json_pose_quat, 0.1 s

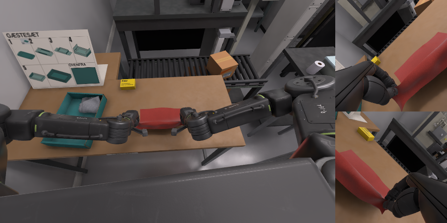R 383 -111 903, 4 1 -100, 100 2 4, 0, tips 15 35 103, 18 46 105, 7 45 105, -11 39 103, -23 41 92. L 399 100 897, 3 -1 -100, -99 12 -3, 0, tips 14 -39 102, 18 -47 105, 7 -43 104, -10 -40 102, -23 -42 92. Base. Head -7 60. Camera 120 -8 1471, 49 -6 -87, -12 -99 0
{"right": {"position": [0.383, -0.111, 0.903], "rotation": [0.011, 0.701, 0.713, 0.019], "gripper": 0.000, "thumb": [0.015, 0.035, 0.103], "index": [0.018, 0.046, 0.105], "middle": [0.007, 0.045, 0.105], "ring": [-0.011, 0.039, 0.103], "little": [-0.023, 0.041, 0.092]}, "left": {"position": [0.399, 0.100, 0.897], "rotation": [0.009, -0.662, 0.749, -0.013], "gripper": 0.000, "thumb": [0.014, -0.039, 0.102], "index": [0.018, -0.047, 0.105], "middle": [0.007, -0.043, 0.104], "ring": [-0.010, -0.040, 0.102], "little": [-0.023, -0.042, 0.092]}, "base": [0.000, 0.000, 0.000], "head": [-0.119, 1.050]}

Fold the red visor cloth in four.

{"right": {"position": [0.387, -0.114, 0.939], "rotation": [0.017, 0.704, 0.710, 0.017], "thumb": [0.019, 0.070, 0.080], "index": [0.016, 0.024, 0.094], "middle": [0.004, 0.032, 0.099], "ring": [-0.011, 0.040, 0.103]}, "left": {"position": [0.402, 0.100, 0.930], "rotation": [0.012, -0.662, 0.749, -0.016], "thumb": [0.019, -0.070, 0.081], "index": [0.016, -0.025, 0.095], "middle": [0.005, -0.034, 0.099], "little": [-0.023, -0.042, 0.091]}}
